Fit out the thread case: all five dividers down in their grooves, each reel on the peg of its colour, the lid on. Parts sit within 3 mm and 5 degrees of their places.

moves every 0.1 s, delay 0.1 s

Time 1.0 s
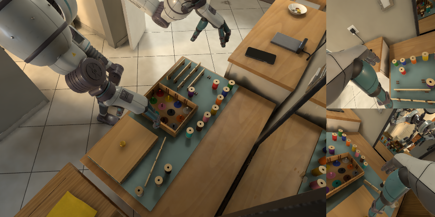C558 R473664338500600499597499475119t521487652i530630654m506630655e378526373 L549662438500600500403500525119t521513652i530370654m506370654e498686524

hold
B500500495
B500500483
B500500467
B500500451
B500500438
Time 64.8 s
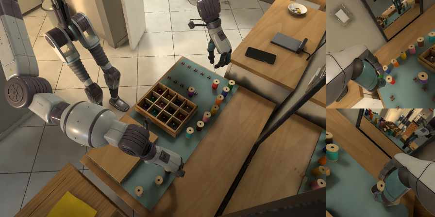C558 R501710305499600501592502461042t522526653i530589655m506589654e373653359 L559682422499600500433499574013t521458653i530426654m506425654e520623555

R500500499
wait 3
Rt501509500i500496501m500496501
hold
Rt501509500m500496501
Ri500494499m500494499
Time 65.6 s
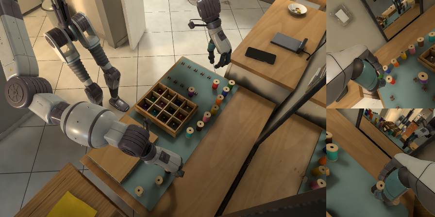C558 R501710305499600501592502461031t523534654i530586656m506586655e373653359 L559682422499600500433499574013t521458653i530426654m506425654e520623555

Ri500493499m500494499
hold
Ri500496500m500495499
Rt499502499i500496499m500494498
Ri500495499m500494498
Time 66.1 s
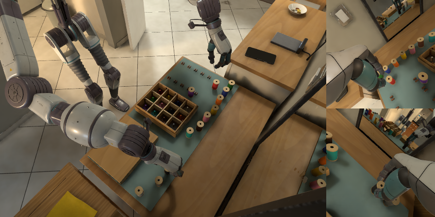C558 R501710305499600501592502461025t523535654i530580655m506580655e373653359 L559682422499600500433499574013t521458653i530426654m506425654e520623555

Rt499504499
Rt499507499i501497499
Rt499510498i501499499m500498499
hold
hold
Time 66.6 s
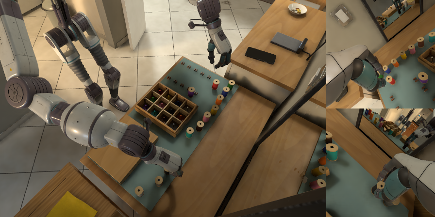C558 R501710305499600501592502461023t522535654i531578654m506579654e373653359 L559682422499600500433499574013t521458653i530426654m506425654e520623555

hold
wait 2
R500492501
R500483501
R501469500
R501462501
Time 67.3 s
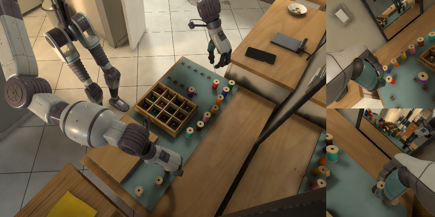C558 R501707305499600501592501461023t521535653i531579654m505579654e373652359 L559682422499600500433499574013t521458653i530426654m506425654e520623555

R501463505500499500500
R501473512500497500500
R502487528501494500500
R503495542501492500500e491505500
R504500553500490501500
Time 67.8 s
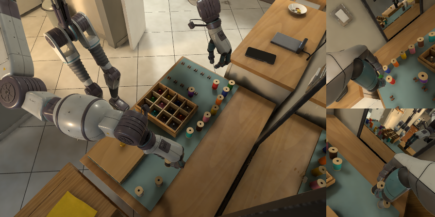C558 R501692310499600500594501465023t521535653i531579654m505580654e371649356 L559682422499600500433499574013t521458653i530426654m506425654e520623555

R504499555500489500500
R505499557501488500500
R504500556501488500500
R505500557501488500500
R505501557501488500500
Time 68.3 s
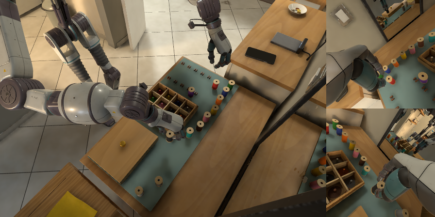C558 R503692338499600500599501483023t521535653i531579654m505580654e367654358 L559682422499600500433499574013t521458653i530426654m506425654e520623555

R505501557501488500500
R505500555501489500500
R505500555501489500500e506505506
R504501552501489500500
R503501539501492500500
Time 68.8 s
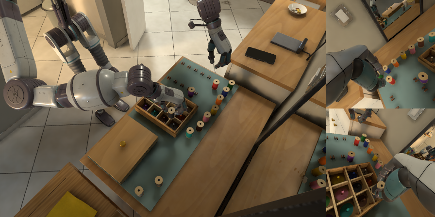C558 R505692363499600500600501501023t521535653i531579654m505580654e368658362 L559682422499600500433499574013t521458653i530426654m506425654e520623555

R502504525501495500500
R501503511
hold
hold
hold
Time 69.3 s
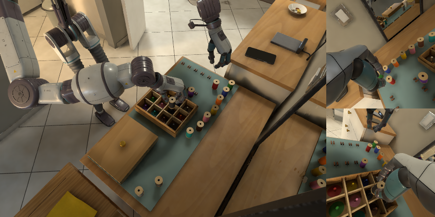C558 R506693378500600500599500511023t521535653i531579654m505580654e370660364 L559682422499600500433499574013t521458653i530426654m506425654e520623555

R499506500
R498511500
R498516500
R499515499
R499514500
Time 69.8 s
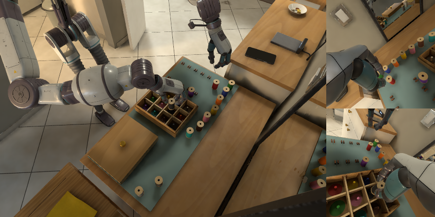C558 R506696378499600500599501511023t521535653i531579654m505580654e369661364 L559682422499600500433499574013t521458653i530426654m506425654e520623555

R500513500
R500515500
R500517500
R500517500
R500513500
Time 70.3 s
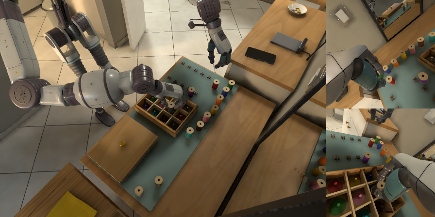C558 R506705378499600500599501511023t521535653i531579654m505580654e368664366 L559682422499600500433499574013t521458653i530426654m506425654e520623555

R500508500
hold
hold
hold
Rt499501500i499500500m500499500
R500499500t501500500i500499500m500499500
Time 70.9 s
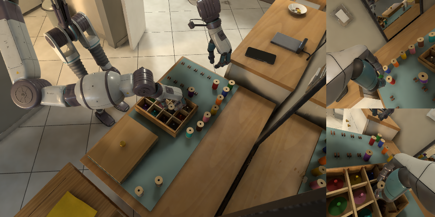C558 R506709378500600500599500511023t521535653i531579654m505580654e368665367 L559682422499600500433499574013t521458653i530426654m506425654e520623555

R500498500t500499500i500501500m500501500
hold
R500498500t500499500i500502500m500501500
R500497500i500502500m500502500
R500491500t500495500i500505500m500505500
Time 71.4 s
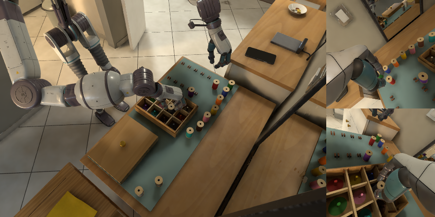C558 R506708378500600500599500511026t522534654i531580654m505581655e368665367 L559682422499600500433499574013t521458653i530426654m506425654e520623555

R500485500t500493499i500508500m500508499
R499484497
R498487490500501500500t500497500i499504500m500504500
R495493474500504500500
R493497457500507501500
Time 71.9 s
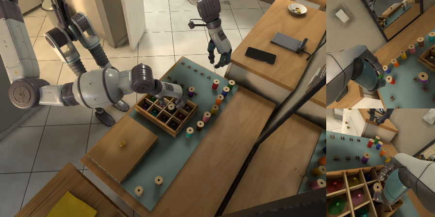C558 R505702376500600500599500511041t521527653i531588654m505589654e368663365 L559682422499600500433499574013t521458653i530426654m506425654e520623555

R491500446500509501500
R490500444500510500500
R489501444500510500500
R489500443500510500500e492489490
R491500443500510500500e495488490
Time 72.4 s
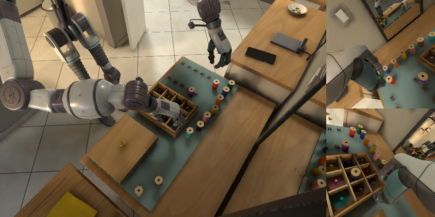C558 R501701351499600501600501496042t521527654i530589654m505590654e363659361 L559682422499600500433499574013t521458653i530426654m506425654e520623555

R490500442499511500500
R490500442499511501500
R490500443499510501500
R490500444499510500500
R490500444499510500500
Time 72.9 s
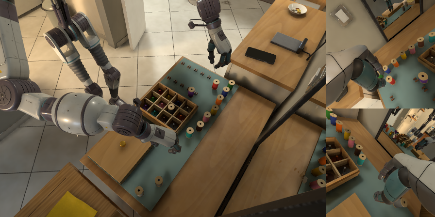C558 R496701325498600501598502480042t521527654i530589654m505590654e363653357 L559682422499600500433499574013t521458653i530426654m506425654e520623555

R490500444499510500500
R491501447499509500500
R494505459499507500500
R496509475499504500500
R498508489
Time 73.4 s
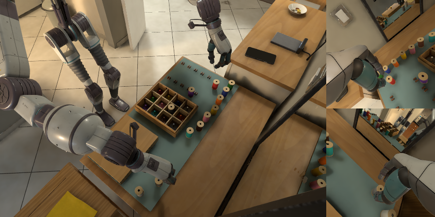C558 R491702295498600502593502463042t521527654i530589654m505590655e367649355 L559682422499600500433499574013t521458653i530426654m506425654e520623555

R499503496498501500500
hold
hold
hold
hold
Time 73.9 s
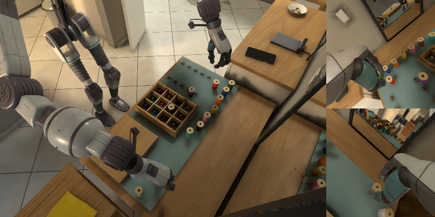C558 R491704292498600501592502461042t521527654i530589654m505590655e368649355 L559682422499600500433499574013t521458653i530426654m506425654e520623555

R502509501
R502516502501500500500
R502518502
R501511500500500499500
R501505500
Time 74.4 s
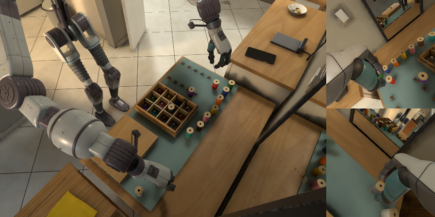C558 R491709293498600502592502461042t521527654i530589654m505590655e369650357 L559682422499600500433499574013t521458653i530426654m506425654e520623555

hold
hold
hold
Rt501508500i500496501m500496501
hold
Rt501509500m500496501
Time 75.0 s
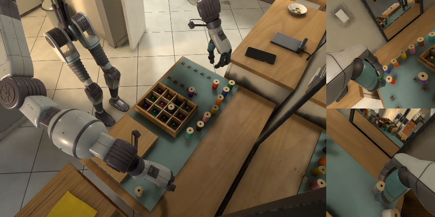C558 R491710293499600501592501461040t522528654i530588655m505589655e369651357 L559682422499600500433499574013t521458653i530426654m506425654e520623555

Ri500495500m500495500
Ri500494500m500494499
Rm501495499
Ri500497499m501496499
Rt500502499i500497499m501494498
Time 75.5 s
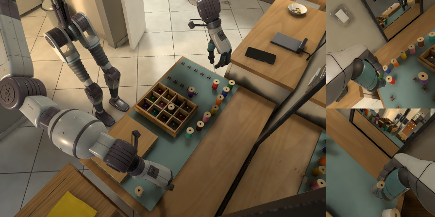C558 R491710293499600501592501461025t523536654i530581655m505581655e369651357 L559682422499600500433499574013t521458653i530426654m506425654e520623555

Rt499501499m500493498
Ri500497499m500493498
Rt499504499i500497499
Rt499508498i500499499m500496498
R500499500t499511498i500501500m500498498
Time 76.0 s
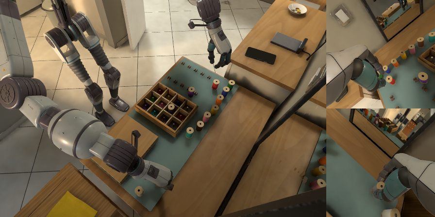C558 R491710293499600501592501461024t522533654i530577654m506577654e369651357 L559682422499600500433499574013t521458653i530426654m506425654e520623555

R500492500
R500482500
R500468500e496487491
R501460501
R502463507500498500500
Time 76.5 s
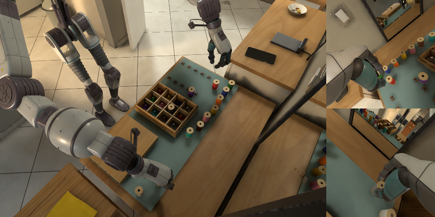C558 R491704293499600501592501461023t522536653i530580654m506580654e368649355 L559682422499600500433499574013t521458653i530426654m506425654e520623555

R504476517501496500500
R509489533501492501500
R513495546500489500500
R515499555500487500500
R515500557501487500500
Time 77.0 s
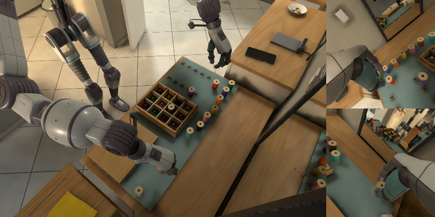C558 R495692305499600501596501470023t522536653i530580654m506580654e366647354 L559682422499600500433499574013t521458653i530426654m506425654e520623555

R515499557501487500500
R515500557501487500500e504506505
R515501557501487500500
R515499556501487500500
R515500556501487500500
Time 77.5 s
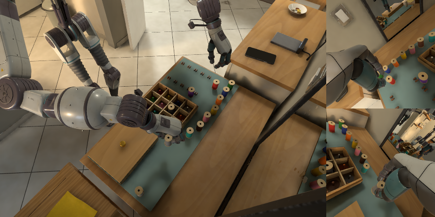C558 R501692331499600500600501491023t522536653i530580654m506580654e367652357 L559682422499600500433499574013t521458653i530426654m506425654e520623555

R515500553501488500500
R511502541501491500500
R507504527500494500500
R503504512500497500500
R501502503
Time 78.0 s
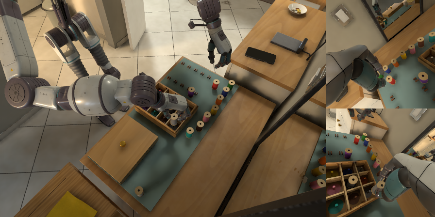C558 R508693357499600500599501511023t522536653i530580654m506580654e372655361 L559682422499600500433499574013t521458653i530426654m506425654e520623555

hold
hold
R499505500503500500500
R499510500504500499500
R499515500503500499500
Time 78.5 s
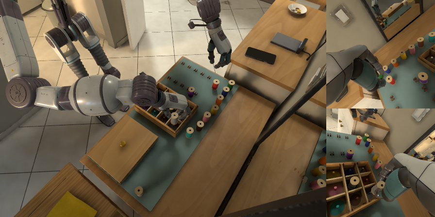C558 R508694357499600501599501512023t522536653i530580654m506580654e372656361 L559682422499600500433499574013t521458653i530426654m506425654e520623555

R499516500
R500514500
R500513500
R500514500
R500517500
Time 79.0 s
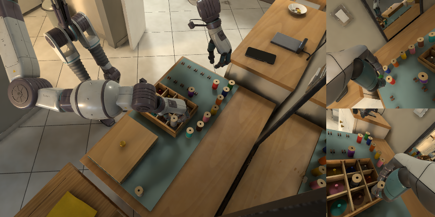C558 R508701357500600504599500512023t522536653i530580654m506580654e371659363 L559682422499600500433499574013t521458653i530426654m506425654e520623555

R500517501
R500514501
R500508500
hold
hold
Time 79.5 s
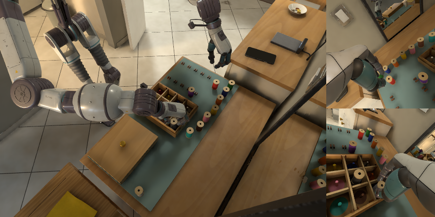C558 R508708358500600504599500512023t522536653i530580654m506580654e371661365 L559682422499600500433499574013t521458653i530426654m506425654e520623555

Rt499501500i500499500m500499500
R500499500t499500500
R500498500t500500499i500501500m500501500
Rt500500499
R500498499i500502500
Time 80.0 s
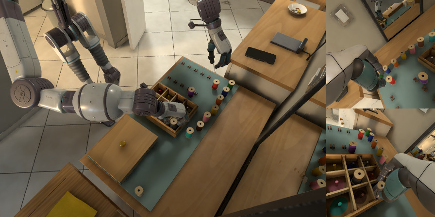C558 R508708358500600504599500512025t522535653i530580655m505581654e371661365 L559682422499600500433499574013t521458653i530426654m506425654e520623555

R500497500t500499500m500501500
R500491500t500497501i500503500m500503500
R500486500t500492501i500507500m500508500
R499484497
R496487493500501500500t500495500m500504500e496492492
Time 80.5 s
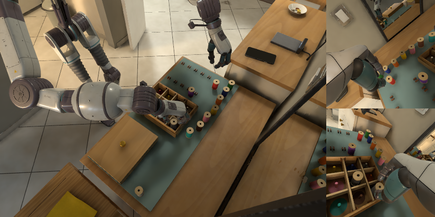C558 R508705357500600504599500512033t522532654i530584655m505585654e371660364 L559682422499600500433499574013t521458653i530426654m506425654e520623555

R489493479500504500500i500502500
R483498464500507500500
R478500454500509501500
R476500451500510501500
R475500450499510501500
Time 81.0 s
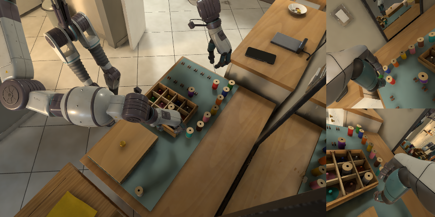C558 R501701342499600504600500502042t522527654i530589655m505589654e366657360 L559682422499600500433499574013t521458653i530426654m506425654e520623555

R475501450499510500500
R476500450499510500500
R476500449499510501500
R476500449499510501500
R476500450499511501500
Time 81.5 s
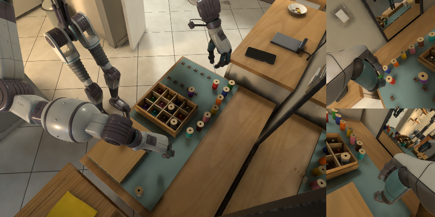C558 R488701317499600503599501484042t522527654i530589655m505589654e357653356 L559682422499600500433500574013t521458653i530426654m506425654e520623555

R475500450498511501500e489490492
R476500450498510500500e491489492
R475500450499510500500
R477501454499509500500
R483504465499507501500
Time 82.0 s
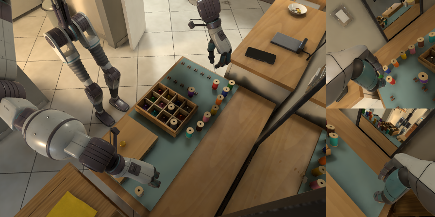C558 R476701291499600502594502466042t522527654i530589655m505589654e353649352 L559682422499600500433500574013t521458653i530426654m506425654e520623555

R490509478499504501500
R496507490
hold
hold
hold
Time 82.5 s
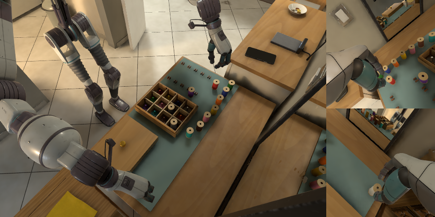C558 R472704283498600502592502462042t522527654i530589655m505589654e353648352 L559682422499600500433499574013t521458653i530426654m506425654e520623555

R500509501
R500517501499501500500
R500518501
R501511500
R500504500
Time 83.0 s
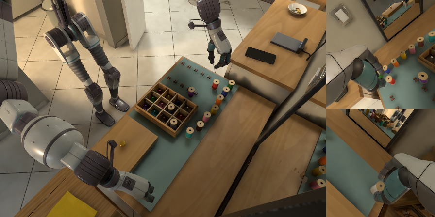C558 R472709283498600501592502461042t522527654i530589655m505589654e354650353 L559682422499600500433499574013t521458653i530426654m506425654e520623555

hold
hold
hold
Rt501509500i500496501m500496501
hold
Rt501508500m500496501
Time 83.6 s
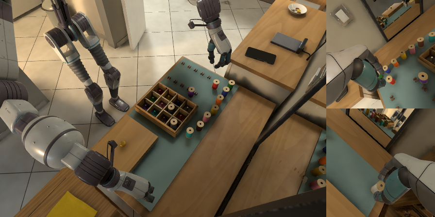C558 R472710283498600501592502461040t522528654i530589655m505589655e354650353 L559682422499600500433499574013t521458653i530426654m506425654e520623555

Ri500494500m500495500
Ri500494499m500494499
Ri500495499
Rt499501499i500497499m500496499
Rt499503499i500496499m501495499
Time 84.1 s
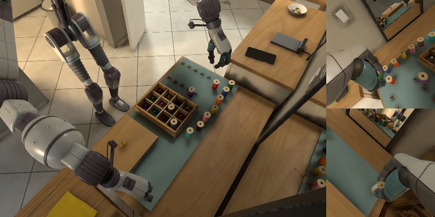C558 R472710283498600501592502461025t523535654i530581655m505581655e354650353 L559682422499600500433499574013t521458653i530426654m506425654e520623555

Ri500495499m501495498
Rt499505499i499494499m501494498
Rt499507499
Rt499509498i499497499
R500499500t500511498i500499500m500497499
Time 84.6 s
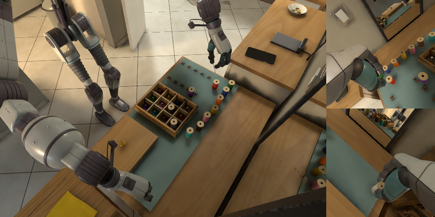C558 R472710283498600501592502461023t522534654i529577654m506578654e354650353 L559682422499600500433499574013t521458653i530426654m506425654e520623555

R500493500
R500483500
R501469500
R501461501
R503464505500499500500
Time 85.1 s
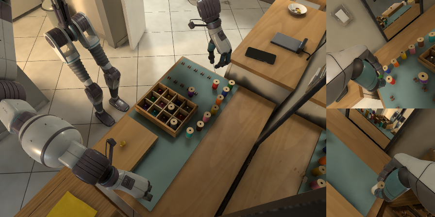C558 R472704283498600501592502461023t522536654i530579655m506580655e353648352 L559682422499600500433499574013t521458653i530426654m506425654e520623555

R507475512501498500500
R516488527501496500500
R523495540500495500500e503503502
R527499548500493500500
R528499550500492500500
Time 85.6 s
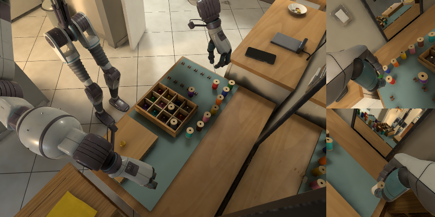C558 R478692293499600501594501465023t522536654i530579655m506580655e352646351 L559682422499600500433499574013t521458653i530426654m506425654e520623555

R528500551501492500500
R528501551501492500500
R528500549501492500500
R529500550501492500500
R529500550500492500500
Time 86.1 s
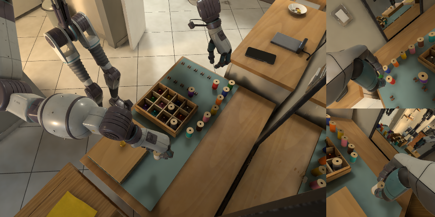C558 R490692316499600500597502477023t522536654i530579655m506580655e359650354 L559682422499600500433499574013t521458653i530426654m506425654e520623555

R528500550500491500500e520505507
R527500550501491500500e521504507
R528499550501492500500
R528500550500492499500
R529499550500492499500
